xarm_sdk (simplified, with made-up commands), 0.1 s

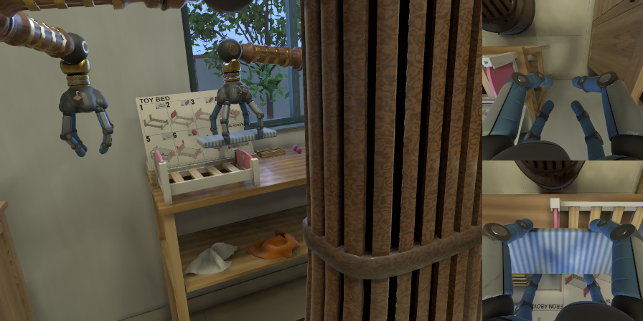R 523 89 934, 0 0 -100, 72 69 -1, 153, tips 0 -87 180, 84 -2 181, 0 85 181, -83 -1 181. L 490 563 963, 0 0 -100, -69 73 0, 61, tips 0 40 178, 40 0 179, 0 -41 179, -40 0 178. Base. Camera -561 496 1144, 90 -34 -26, -38 -92 -8
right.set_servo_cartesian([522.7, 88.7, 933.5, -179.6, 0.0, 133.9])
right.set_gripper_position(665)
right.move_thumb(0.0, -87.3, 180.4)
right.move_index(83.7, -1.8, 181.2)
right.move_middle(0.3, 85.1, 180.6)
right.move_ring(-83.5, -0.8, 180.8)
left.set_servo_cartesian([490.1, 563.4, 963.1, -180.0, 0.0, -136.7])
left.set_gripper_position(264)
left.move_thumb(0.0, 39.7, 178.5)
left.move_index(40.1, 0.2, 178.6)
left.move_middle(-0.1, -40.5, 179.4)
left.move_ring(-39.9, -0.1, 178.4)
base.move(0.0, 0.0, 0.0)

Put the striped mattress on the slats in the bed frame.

right.set_servo_cartesian([523.2, 121.2, 933.7, -180.1, -0.1, 134.0])
right.set_gripper_position(574)
right.move_thumb(0.0, -72.5, 180.1)
right.move_index(70.1, -1.6, 180.1)
right.move_middle(0.6, 67.1, 179.6)
right.move_ring(-69.5, -2.7, 179.7)
left.set_servo_cartesian([490.1, 563.2, 963.2, -180.0, 0.1, -136.7])
left.set_gripper_position(263)
left.move_index(40.9, 1.0, 179.2)
left.move_middle(0.4, -40.3, 178.5)
left.move_ring(-40.0, 0.0, 178.3)
